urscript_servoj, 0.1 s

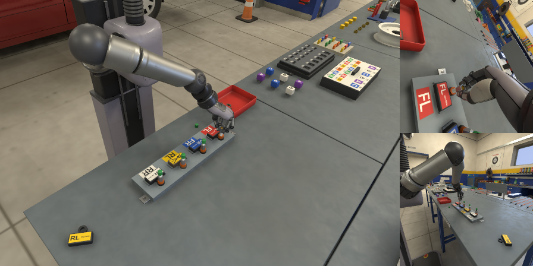R joints 131 30 48 122 73 35 -112, 451 19 918, -1 0 -100, 83 55 -1, 6, tips 12 30 104, 20 51 106, 5 47 105, -9 36 47. Torso joints 715. Base. Camera 852 -548 1524, -49 55 -68, 72 69 4
servoj([2.2863, 0.5159, 0.8336, 2.1282, 1.2776, 0.6064, -1.9591])
rq_move(235)
set_thumb([0.012, 0.030, 0.104])
set_index([0.020, 0.051, 0.106])
set_middle([0.005, 0.047, 0.105])
set_ring([-0.009, 0.036, 0.047])
set_torso([0.715])
set_base([0.000, 0.000, 0.0000])

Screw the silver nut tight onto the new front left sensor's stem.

servoj([2.2555, 0.5101, 0.8246, 2.1301, 1.2122, 0.6019, -1.9111])
rq_move(255)
set_thumb([0.012, 0.038, 0.102])
set_index([0.020, 0.046, 0.104])
set_middle([0.005, 0.045, 0.104])
set_ring([-0.009, 0.036, 0.048])
set_base([0.000, 0.000, 0.0001])
